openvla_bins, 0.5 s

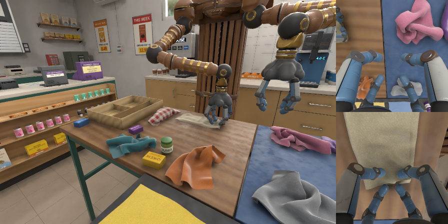R 294 56 887, 2 93 36, 98 -8 15, 43, tips 0 -37 175, 31 0 174, 0 26 173, -27 0 173. L 426 -25 611, 2 93 35, 98 -8 17, 70, tips 0 45 179, 45 0 179, 0 -45 179, -44 0 179. Base. Camera 391, -2 -93 -36

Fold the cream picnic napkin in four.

128 118 124 128 128 128 94 128 128 128 128 128 128 128 128 128 129 127 128 128 128 128 128 128 128 91 128 128 128 128 128 128 128 128 128 128 128 128 128 128 128
